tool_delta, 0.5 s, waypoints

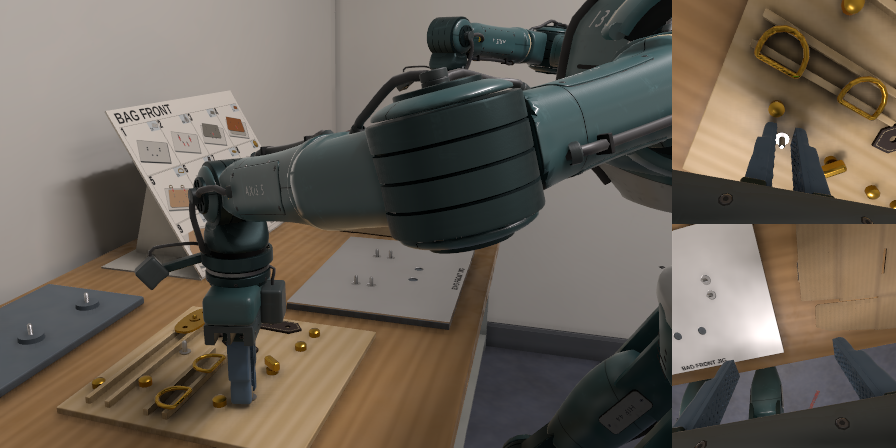R 189 205 1094, 0 100 0, 30 0 95, 92. L -98 348 586, 0 100 -1, 5 1 100, 16. Base. Camera 371, 0 28 96, 100 1 0

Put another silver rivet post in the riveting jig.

R500500500 L500500500500500500484 B500500500
